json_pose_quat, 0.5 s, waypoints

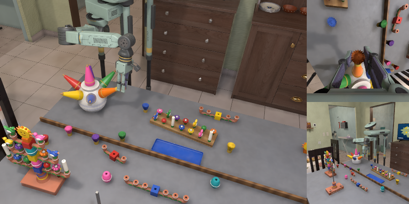R 501 480 196, 22 6 -97, 95 20 23, 31. Base. Camera 1292 1284 1085, -60 -45 -66, -63 78 3
{"arm": {"position": [0.501, 0.480, 0.196], "rotation": [0.067, 0.627, 0.770, 0.094], "gripper": 0.031}, "base": [0.000, 0.000, 0.000]}

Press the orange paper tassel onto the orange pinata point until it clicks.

{"arm": {"rotation": [0.068, 0.628, 0.770, 0.095], "gripper": 0.044}}
